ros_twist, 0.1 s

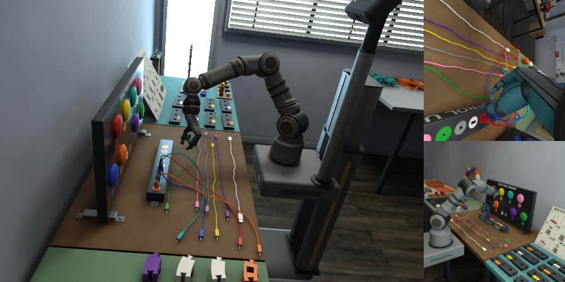R 484 126 121, 43 12 -90, -65 73 -21, 12, tips 13 22 104, 13 56 105, 5 37 60. Base. Camera 473 1201 734, -7 -88 -48, -99 2 12

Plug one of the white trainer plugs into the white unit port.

twist: {linear: {x: -0.117, y: -0.142, z: -0.016}, angular: {x: -0.57, y: 0.35, z: 0.27}}
gripper: {position: 0.012}
thumb: {thumb_x: 0.000, thumb_y: 0.000, thumb_z: 0.000}
index: {index_x: 0.000, index_y: 0.000, index_z: 0.000}
middle: {middle_x: -0.001, middle_y: 0.002, middle_z: 0.009}
cmd_vel: {linear: {x: 0.000, y: 0.000}, angular: {z: 0.00}}
